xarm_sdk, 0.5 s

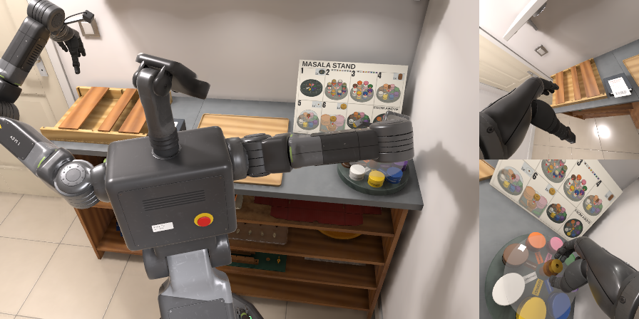R 232 -712 106, 0 0 -100, 91 -42 0, 37, tips 14 20 124, 24 73 125, 6 73 125, -10 40 66, -21 39 60. L 492 241 466, 1 0 -100, -100 2 -1, 96, tips 15 12 123, 21 -106 124, 4 -106 125, -13 -107 122, -28 -104 102. Base. Camera -759 -55 1053, 74 -12 -66, -20 -98 -5
right.set_servo_cartesian([231.8, -712.3, 106.1, -180.0, -0.2, 64.9])
right.set_gripper_position(332)
right.move_thumb(14.5, 20.4, 124.2)
right.move_index(23.8, 72.8, 125.4)
right.move_middle(6.1, 72.8, 125.2)
right.move_ring(-9.7, 40.4, 66.1)
right.move_little(-21.0, 38.6, 59.6)
left.set_servo_cartesian([492.1, 241.4, 466.1, -179.7, -0.1, -91.2])
left.set_gripper_position(850)
left.move_thumb(15.1, 12.0, 123.1)
left.move_index(21.1, -105.7, 124.2)
left.move_middle(4.0, -106.2, 125.3)
left.move_ring(-12.5, -106.9, 121.5)
left.move_little(-28.1, -104.4, 102.2)
base.move(0.0, 0.0, 0.0)

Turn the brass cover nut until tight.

right.set_servo_cartesian([232.0, -712.0, 105.5, -179.7, -0.2, 106.9])
right.set_gripper_position(333)
right.move_thumb(14.5, 20.0, 124.3)
right.move_index(23.9, 72.0, 125.4)
right.move_middle(6.2, 73.3, 125.1)
right.move_ring(-9.8, 39.9, 65.6)
right.move_little(-20.7, 38.6, 59.7)
left.set_servo_cartesian([492.3, 241.8, 466.0, -179.7, 0.0, -91.1])
base.move(-0.1, 0.0, 0.0)
